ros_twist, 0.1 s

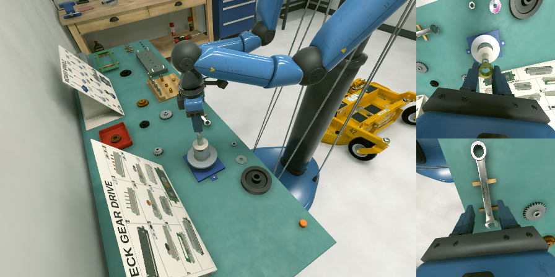R 421 -279 77, 0 0 -100, 100 1 0, 50. L 546 3 222, -1 1 -100, 41 91 0, 31. Base. Camera 720 439 673, -28 -60 -75, -87 49 -7

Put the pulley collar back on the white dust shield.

right_twist: {linear: {x: 0.000, y: 0.000, z: 0.000}, angular: {x: 0.00, y: 0.00, z: 0.00}}
right_gripper: {position: 0.050}
left_twist: {linear: {x: -0.002, y: -0.007, z: -0.121}, angular: {x: 0.00, y: 0.00, z: 0.00}}
left_gripper: {position: 0.021}
cmd_vel: {linear: {x: 0.000, y: 0.000}, angular: {z: 0.00}}
